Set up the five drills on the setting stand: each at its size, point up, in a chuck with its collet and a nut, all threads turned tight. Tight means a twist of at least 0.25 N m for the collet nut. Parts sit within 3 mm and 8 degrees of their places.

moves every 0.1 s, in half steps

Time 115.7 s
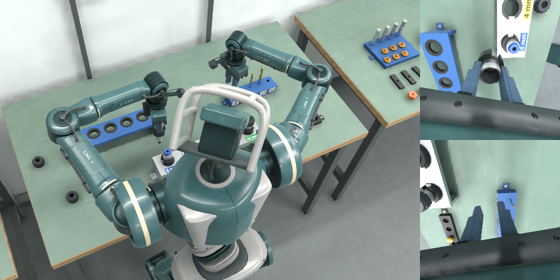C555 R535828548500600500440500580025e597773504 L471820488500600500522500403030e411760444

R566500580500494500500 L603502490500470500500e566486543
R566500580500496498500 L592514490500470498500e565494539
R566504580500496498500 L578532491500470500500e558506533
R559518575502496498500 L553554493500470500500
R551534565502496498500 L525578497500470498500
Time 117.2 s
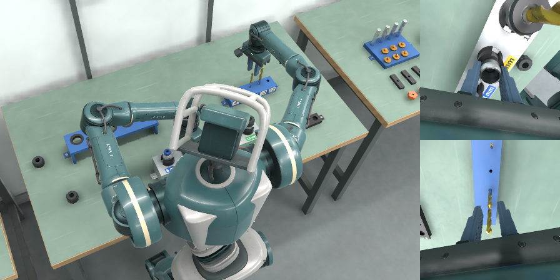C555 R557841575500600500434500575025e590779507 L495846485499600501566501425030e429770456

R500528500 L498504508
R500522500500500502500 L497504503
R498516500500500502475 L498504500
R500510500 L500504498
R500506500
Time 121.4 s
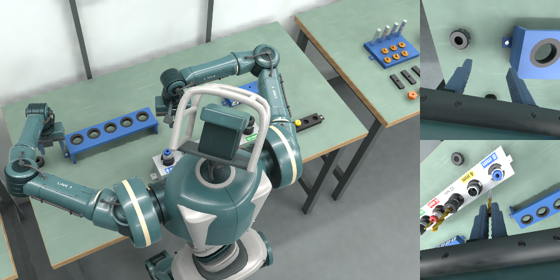C555 R481810481501600500401501488007e550760510 L373852481501600500596499527058e385776410

R467510462498482500500 L420552499500474502500
R485506484 L434546500500476502500
R498502498500498502500 L457530501502482502500
L482512500
hold
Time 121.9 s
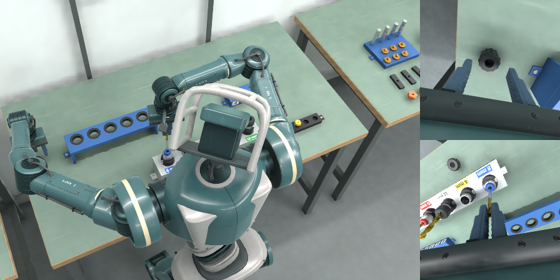C555 R477812476501600500402501480007e544761509 L358862481500600500590500544058e388783416

L502500500500500500500
R500500500
hold
R498502498 L500510500
R499508496 L498528500
R498514498 L498540500
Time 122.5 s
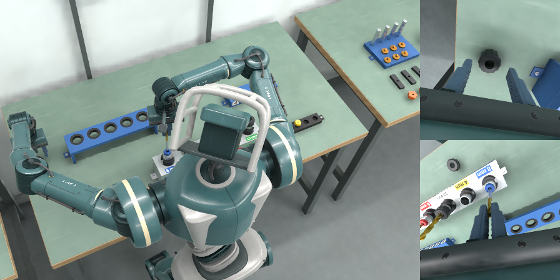C555 R477812476501600500402501480007e544761509 L358864480500600500590500544058e388784417

R500516500 L500538502
R502514502 L500528500500498500473
R502512500 L502516500
R500510500
hold
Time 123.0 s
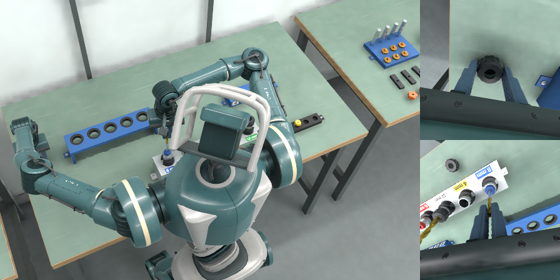C555 R477816476501600500402501480007e544763510 L358871481500600500590500544042e390788419

hold
hold
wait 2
R500514500
R500530498
R500546498
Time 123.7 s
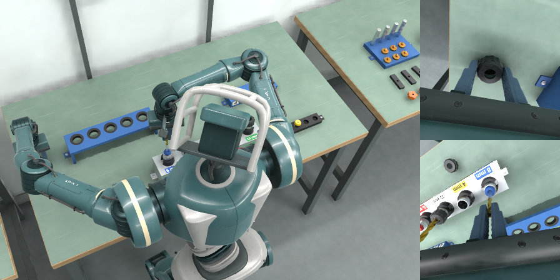C555 R477819476501600500402501480007e544765510 L358871481500600500590500544041e390788419

R500552500
R500538500498500502500
R502518500498500502510
R500506498500500500508
hold
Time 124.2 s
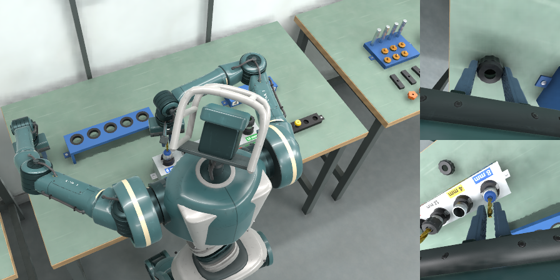C555 R477827476500600499402500480015e544769510 L358871481500600500590500544041e390788419

hold
R500496502500498500506
R500486502500490500500
R500474500500480500500
R500462500500474500500
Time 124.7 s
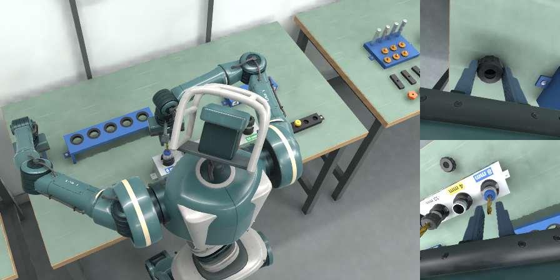C555 R477824476500600500404500473021e544768510 L358871481500600500590500544041e390788419

R506456499500474500537
R529460490500474500500
R554474477500474500500
R570506472500474500500
R572542473500474500500
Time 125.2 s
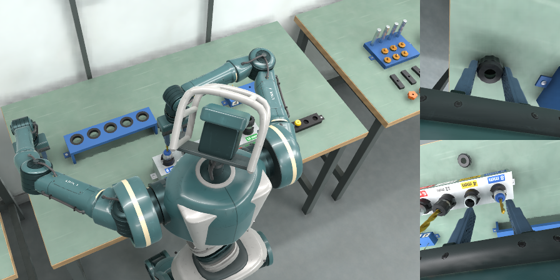C555 R487818472500600500413500450056e551765511 L358871481500600500590500544041e390788419

R567570474498474500500
R561584475498474500500
R557590476498474500500e532546503
R554590477500474500500
R549586480500474500500
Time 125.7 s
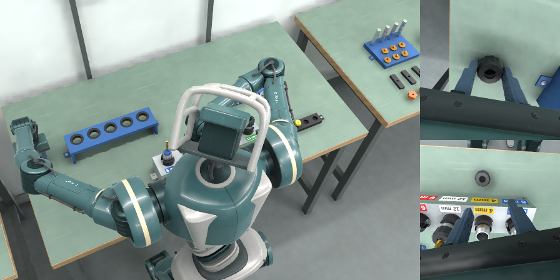C555 R503840466500600500428500431058e561777513 L358871481500600500590500544041e390788419

R541582482500474500500
R525572489500474500500
R509562496500476500500
R502552500500486500500
R500542500500494500500
